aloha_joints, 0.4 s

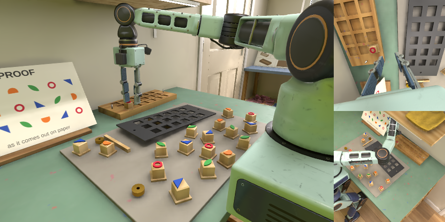R joints 48 86 98 86 -87 97 -63, 593 -54 89, 2 0 -100, -98 -19 -2, 41. Torso joints 317. Base. Camera 20 372 301, 63 -69 -36, -74 -68 0
[0.836, 1.507, 1.703, 1.498, -1.524, 1.694, -1.092, 0.30, 0.317, 0.000, 0.000, 0.000]

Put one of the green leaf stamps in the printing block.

[0.957, 1.475, 1.701, 1.859, -1.439, 1.661, -1.101, 0.30, 0.317, 0.000, 0.000, 0.000]
